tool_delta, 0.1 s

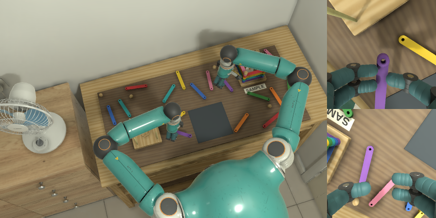R 187 1481 822, 0 100 1, -64 1 -77, 27, tips 0 -23 130, 12 21 131, -12 21 131. L -50 1515 582, 1 100 1, 34 -1 94, 10, tips 0 15 129, 12 -13 130, -12 -13 130. Base. Camera 1585, -6 91 42, 100 7 0

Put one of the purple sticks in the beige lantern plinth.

R502510492500500481499t500500500i500501500m500501500 L511494459501500481490t500496498i500504498m500502499 B500500500
